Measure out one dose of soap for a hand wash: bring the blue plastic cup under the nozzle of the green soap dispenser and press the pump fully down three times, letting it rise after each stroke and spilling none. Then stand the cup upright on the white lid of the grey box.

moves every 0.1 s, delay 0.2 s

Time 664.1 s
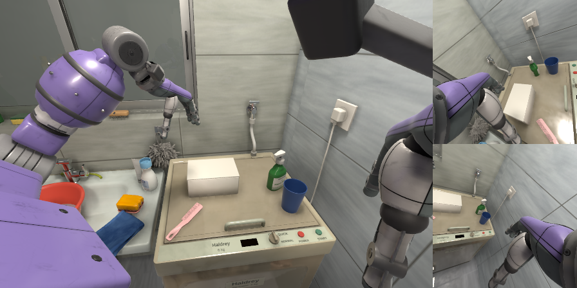C530 R538533276500600500561500579096t515488623i521606624m504606625r487607622e593489228 L476547364500600500439500421096t515512623i521394624m504394625r487393622e412544312

hold
Rt507504501i500503499m500501500
Rt537527501i501509496m500509499r500504499
Rt558557487i503525486m500522495r499513495
Rt550582467i505530479m500539482r497528485
Rt510587453i505528478m500535479r496531480
Rt485561464i503516485r496521484
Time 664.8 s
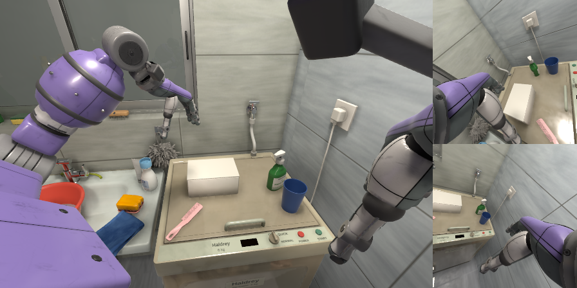C530 R538533276500600500561500579082t565526619i523622617m504623623r487616619e593489228 L476547364500600500439500421096t515512623i521394624m504394625r487393622e412544312

Ri501505495
Rt488510495i498497503m501500500
Rt495494505i493473521m500478515r500489509 L500500500
Rt492479512i491441528m500425517r503447521
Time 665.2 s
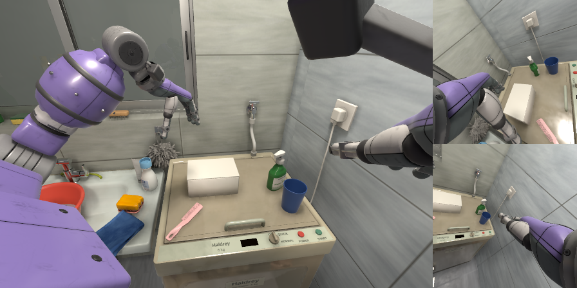C530 R538533276500600500561500579031t562600576i527641600m504651604r483642600e593489228 L476547364500600500439500421096t515512623i521394624m504394625r487393622e412544312

Rt483465511i493421519m501400482r506409498
Rt471457501i497439506m502422455r507415458
Rt473464494m502467456r505453450
Rt481477493i500490498m501494480r502489469
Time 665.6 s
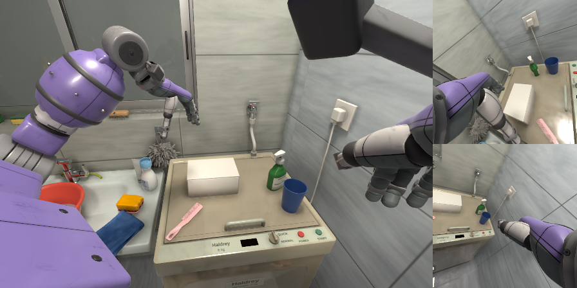C530 R538533276500600500561500579000t550582588i517585629m504576619r486586620e593489228 L476547364500600500439500421096t515512623i521394624m504394625r487393622e412544312

Rt491492495m500499494
Rt496497497i500497499m500500498r500500495 Lr500501500
R499502504499500499500t498498499i501494498e498497501 L502502500500499499500t500496501i500505501m500505500r500505500
R498505510497499498500e491492503 L505506500499498497500r500505500
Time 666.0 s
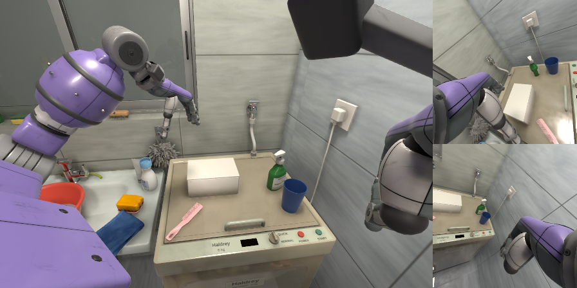C530 R538533276500600500561500579000t523547581i516553626m506543575r490540570e593489228 L476547364500600500439500421096t515512623i521394624m504394625r487393622e412544312

R496507524495497495500e483492514 L511513501499497493500t500496501m500505500r500504500
R492507542493493493500i500498500e478498528 L517521502498495490500t500494501i500503500m500500501
R490504550493491493500e472496529 L521525503498493488500t500499500i500501500m500501500
R491501550494490494500i499500500e472495524 L526530503498492485500
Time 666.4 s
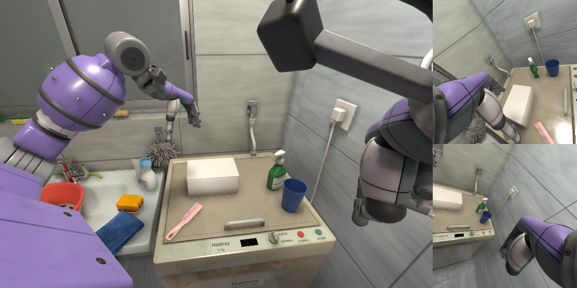C530 R537535281504600495559501580000t521545581i517548624m506544574r490540567e589486231 L479550364505600499441503419094t515508624i521399625m504399625r488398622e411546312

R491497547497488496500i500501500e476500522 L527530501497491484500i500499500
R491494548499487497500 L527527501497491484500i500499500
R490495552500486497500 L527527502498491485500
R490499553501486498500 L527527502498491485500
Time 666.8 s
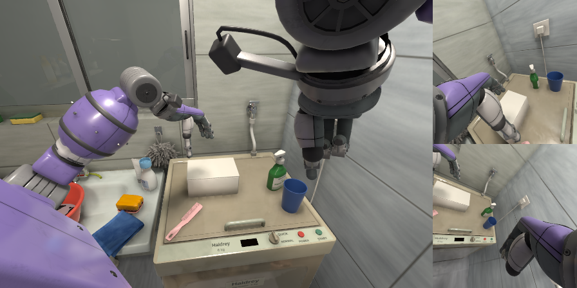C530 R534535302514598487547505588000t521544581i517547624m506544574r490540567e578485242 L490561365526596497453511413092t515507624i521400625m504400625r488399622e415560309

R489501553503486499500i500502501 L526525502497490485500
R489503552504485499500 L526524501497490485500
R489507552505486499500 L527523501498491484500
R489511552507487500500 L527523501498490484500
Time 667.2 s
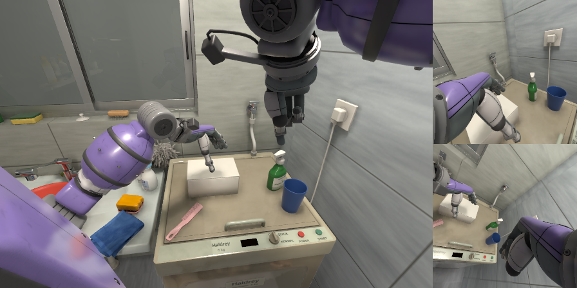C530 R530534325520598491528503596000t521544580i518546624m506544574r490540566e568491253 L502573366548588499469516406092t515507624i521400625m504400625r488399622e421575305

R489516550508487501500 L526523500497490485500
R491519549509488502500 L526522499497490485500
R492523547511489502500 L527521498497490485500
R494526544512490502500 L527520497497490486500
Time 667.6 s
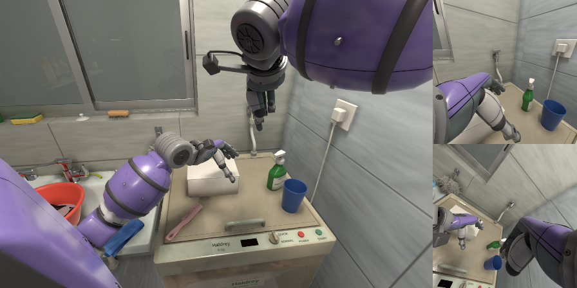C530 R524540350520598504506494600000t521544581i518548625m506544574r490540566e557503264 L516583367569572505489517402092t515507624i521400625m504400625r488399622e434593294

R496530542513492503500 L528520495497489486500
R499531539513494504500 L528519494497489486500
R503533536514495505500 L529519492496489486500
R507533534515495505500e499540507 L531519491496489486500e538515468
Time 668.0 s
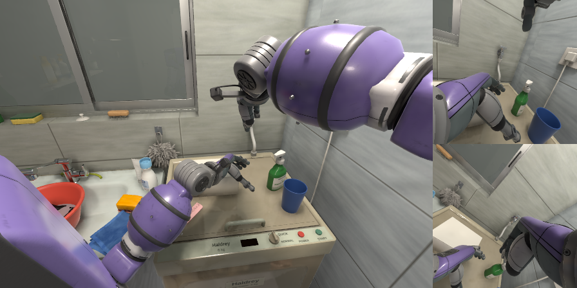C530 R522551369515596522494478597000t521545581i518548625m506544574r490540566e552516269 L529591366581556514508513401092t515507624i521400625m504400625r488399622e449604282

R513532530515497506500e502542504 L530516490497489488500e530509474
R519532526516499506500 L528514489497490489500e525506478
R525527521515501506500 L522510490497493492500e519503483
R532524518515502507500 L515508492498495495500e513502488
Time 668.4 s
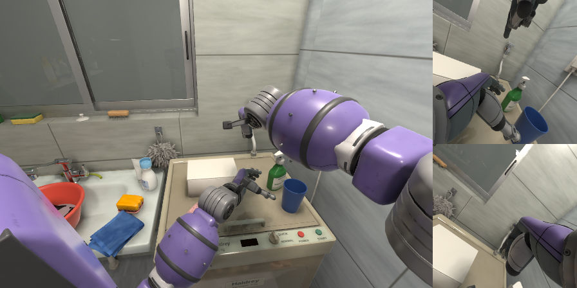C530 R525565384506591542491459591000t521545581i518548625m506544574r490540566e551532271 L542598362588541525526504403092t515507624i521400625m504400625r488399622e463609271

R535517514514503507500 L507504497499497497500e507501494
R535514510511503506500 L503502499
R529508507508502505500
R520505504506502503500
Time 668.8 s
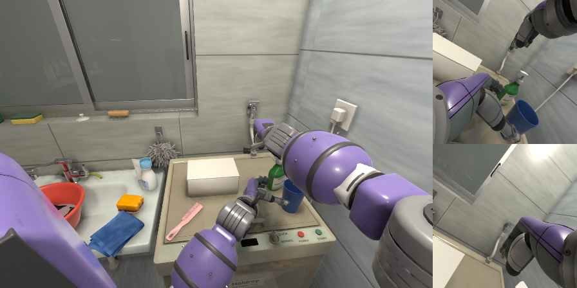C530 R539573391500580560499440580000t521545581i518548625m506544574r490540566e553542270 L547601360589535530532499405092t515507624i521400625m504400625r488399622e467609267

R511502502 L499500500
hold
hold
hold
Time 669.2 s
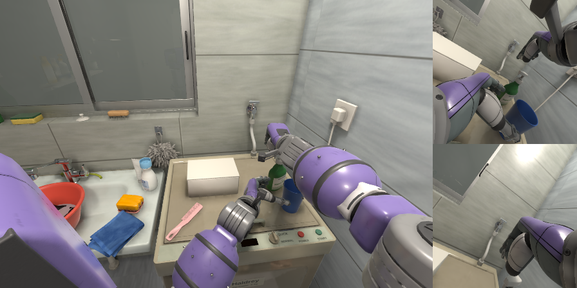C530 R546575393498576565503435576000t521545581i518548625m506544574r490540566e552545270 L547601360589535530532500405092t515507624i521400625m504400625r488399622e467609267

hold
R500498500e504501500 L500498500
Re513505500 Le500505503
R501498500e522509500 L500498501501500500500e501509504
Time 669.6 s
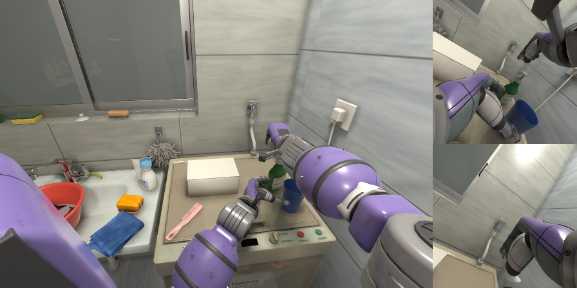C530 R546575393498576565503435576000t521545581i518548625m506544574r490540566e552545270 L547601360589535530532500405092t515507624i521400625m504400625r488399622e467609267

Re526512501 Le502514505
R500496501501500500500e526512502 Le504518508
Re525513503 Le504521509
Re522513504 Le505522510
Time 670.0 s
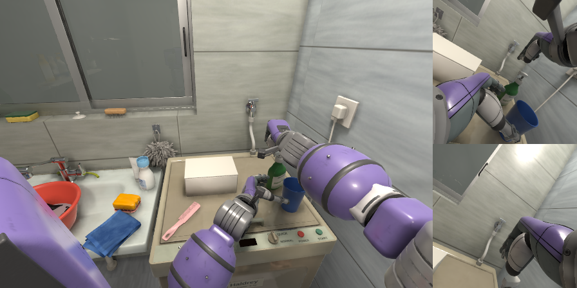C530 R544569390498576565503435576000t521545581i518548625m506544574r490540566e559544267 L545595357589535530532500405092t515507624i521400625m504400625r488399622e465609266

R500497500e518512504 Le506521511
Re515512504 L500499500e506521511
R500499500e512510503 L500499500e506520511
Re508509503 L500500500e506517509
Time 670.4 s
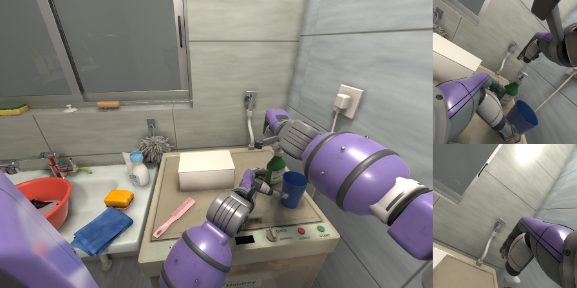C530 R541560386498576565503435576000t521545581i518548625m506544574r490540566e563540265 L542586353589535530532500405092t515507624i521400625m504400625r488399622e464608266

R500501500e506508502 Le505514508
Re504505502 L500501500
R500502500
R500501500
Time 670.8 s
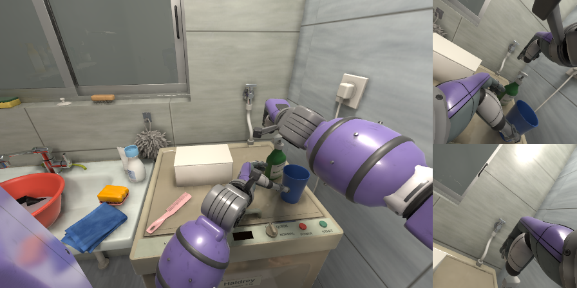C530 R539552384499576566503435576000t521545581i518548625m506544574r490540566e565536263 L540578350589535530532500405092t515507624i521400625m504400625r488399622e464608267

hold
L500502500499500500500
hold
hold
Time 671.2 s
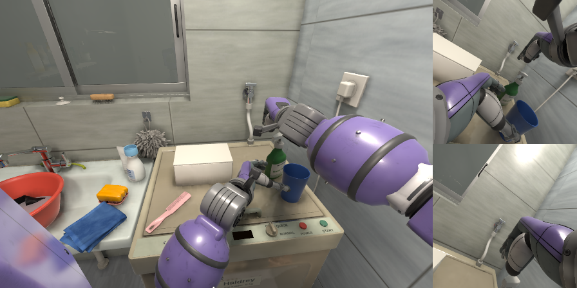C530 R539552383498575566503434575000t521545581i518548625m506544574r490540566e566536263 L540578350589535530532500405092t515507624i521400625m504400625r488399622e464608268

R499500502499502500500 L506503502t500497500i500503500m500503500r500503500e498500506
R500500504497503500500 L513507504t500494501i500503501m500501500e497499512
R502499507494506500500e485484506 L522511507t500498500i500502500m500502500r500502500e499496517
R505497507492508500500e479479508 L529513510t500497500i500502500r500501500e502494520
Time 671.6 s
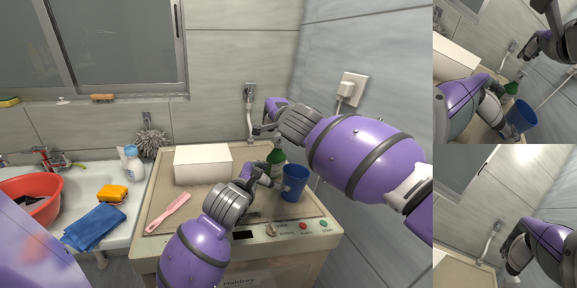C530 R539552384500577564505436577000t521545581i518548625m506544574r490540566e564535264 L542579351589535530532500405087t515504624i521402626m504401625r488401622e464607270

R511496504490508501500 L529513510t500493501i500504500m500503500e506493520
R519498499488506502500 L525511508t500498500i500501500r500503500e506493517
R523498494488503503500 L517507505t500497500i500504500m500505500r500505500e504494512
R524499491489501503500 L510504504m500505500r500505500e501496509
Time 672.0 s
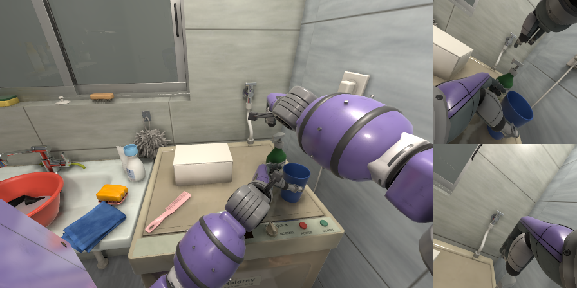C530 R542551385505584554513446583000t521545581i518548625m506544574r490540566e557529266 L553583354589535530532500405080t515499625i521405626m504403625r488402622e465605277

R519500492492500503500 Lt500497500i500503500m500505500r500505500e498498507
R512500494495499502500 Lt500497500i500504500m500505500r500505500e496498507
R506500496 L500500500t500497500m500505500r500505500
Lt500497500i500503500m500505500r500505500
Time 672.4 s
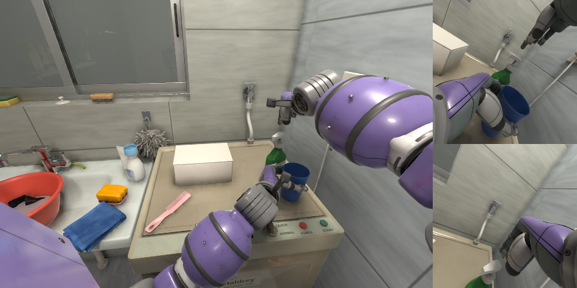C530 R552550382501591541516459590000t521545581i518548625m506544574r490540566e558525266 L557585356589535530532500405072t515497625i521409626m504410625r488409621e465603282

Lt500497500i500504500m500505500r500505500
Lt500497500m500505500r500505500
Lt500497500i500504500m500505500r500505500
Lt500502500i500504500m500499500r500505500
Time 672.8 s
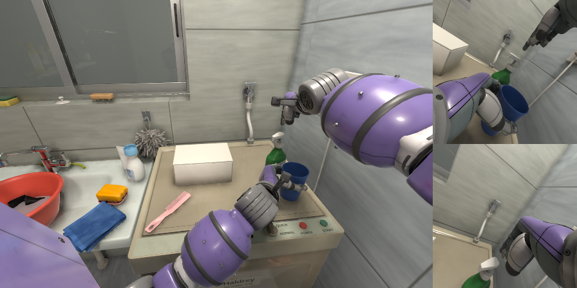C530 R552550381501591541516460590000t521545581i518548625m506544574r490540566e559525266 L557585356589535530532500405065t515494625i521413626m504415625r488415621e465603282

Li500504500m500499500r500505500
Lt500499500i500499500m500501500r499500500
Lt500491500i500501500m500503500r499500500
Lt500487500i500504500m500504500r500502500
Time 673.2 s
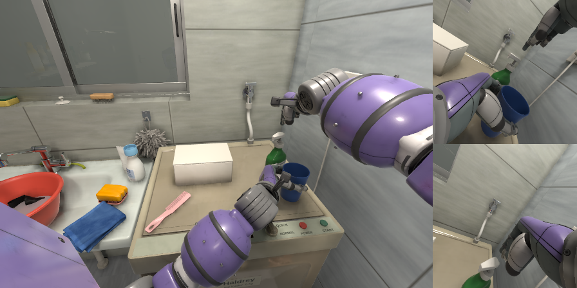C530 R552550381501591541516460590000t521545581i518548625m506544574r490540566e559525266 L557585356589535530532500405066t515497625i521417626m504416625r487420622e465603282

L500499500t500487500i500506500m500504500r501502500
L500496500i500507499m500505499
L499492499t500488499r500502500
L493487496500501501500
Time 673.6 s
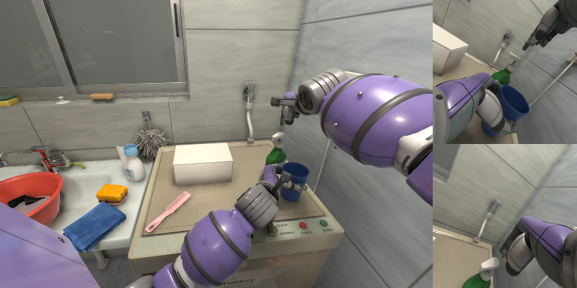C530 R552550381501591541516460590000t521545581i518548625m506544574r490540566e559525266 L557584356589535530532500405062t516494625i521416626m504417626r487419622e465603282

L486484492499502502500i500506500
L476486487498504503500r500503500e475496508
L468488484497506504500e464495509
L464489484497508504500e459492510
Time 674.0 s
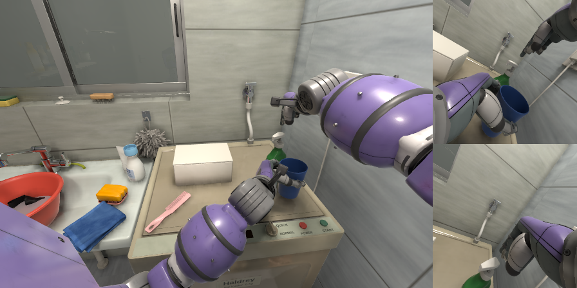C530 R552551381501591541516460590000t521545581i518548625m506544574r490540566e558525266 L551578352589538527529499404062t516494624i521417625m504418625r487419622e460602285

L463489486496510505500
L465489494495512507500
L470491505495513508500
L479494518494514508500
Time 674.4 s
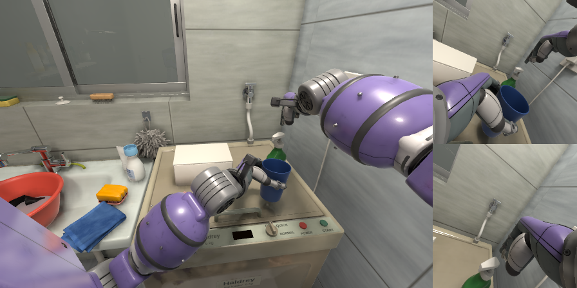C530 R552551381501591541516460590000t521545581i518548625m506544574r490540566e559525266 L535574346588546512516495401062t516494624i521417625m504418625r487420622e442597290

L489496528494513508500
L499498533496511507500
L505500533497508505500
L508501531497506504500t499487500
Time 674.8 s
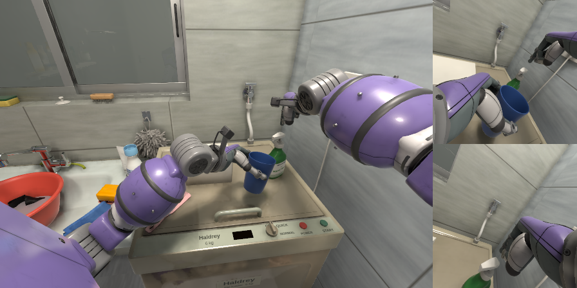C530 R552551381501591541516460590000t521545581i518548625m506544574r490540566e559525266 L530573355582556491498488401062t516494624i521417625m504418625r487420622e435585302

L510502528498505503500
R500502500499499500500 L510502525498504502500
R500505500498499499500 L510502523498503502500
R500509499498499498500 L509503519499502502500
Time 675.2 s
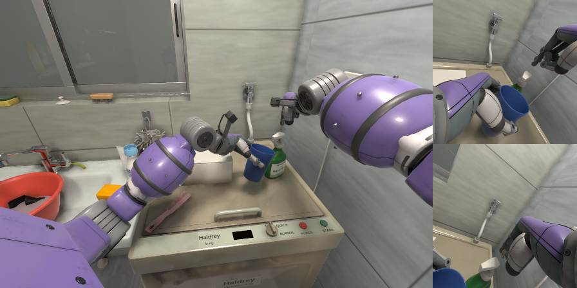C530 R552551381501592540516460590000t521545581i518548625m506544574r490540566e558525266 L533573368579559482490484402062t516494624i521417625m504418625r487419622e442579310

R500512499497498498500 L508503514500501501500
R500510499497498499500 L507503509
R499507499498499499500 L504502505
L501501502
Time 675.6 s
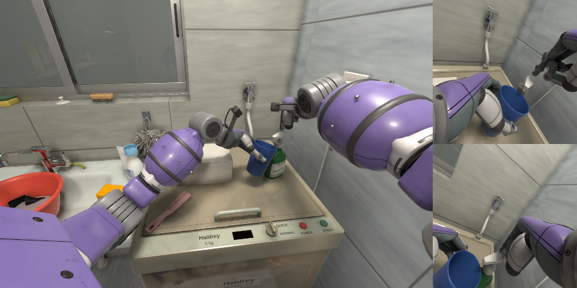C530 R552555381502593537513463592000t521545581i518548625m506544574r490540566e557526266 L536575374577560479488482402062t516494624i521417625m504418625r487419622e447577313

hold
hold
R500503500
R500506500
R500509499
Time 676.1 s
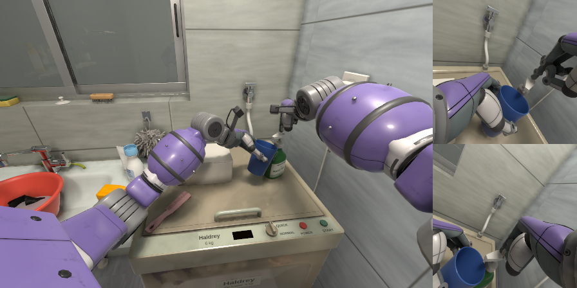C530 R552556380503593536512464592000t521545581i518548625m506544574r490540566e556527266 L537575375577560480488483402062t516494624i521417625m504418625r487419622e448577313

R500512498
R500514498
R500516499i500498499
R500516499
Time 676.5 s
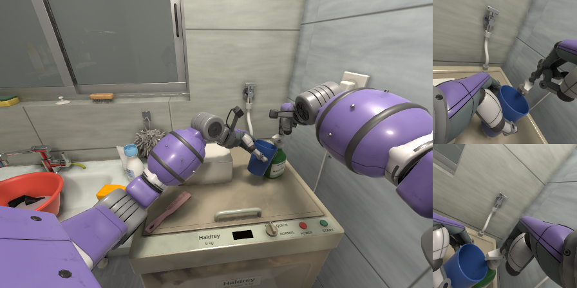C530 R552559380503593537512463592000t521545581i517549625m506544574r490540566e558529266 L537575375577560480488483402062t516494624i521417625m504418625r487419622e448577313

R500515500i500497499
R501513500i500496499
hold
Ri500496499
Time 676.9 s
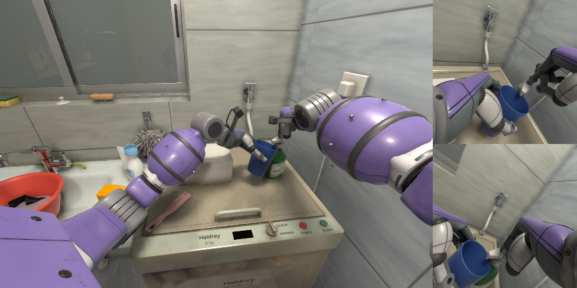C530 R552561380503592538512462592000t521545581i517550625m506544574r490540566e560530266 L537575375577560480488483402062t516494624i521417625m504418625r487419622e448577314

Ri501495498
Ri501494498
R501509501i501495498
R501503501
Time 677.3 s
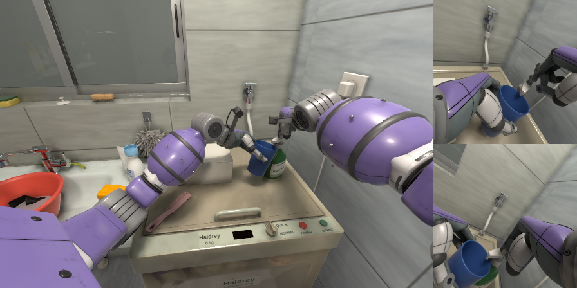C530 R552561380502592538512462592000t521545581i517550625m506544574r490540566e560530266 L537575375577560480488483402062t516494624i521417625m504418625r487419622e448577314

R501495502
R501487502498500500500
R500487502i500497499
R500492501i500498499
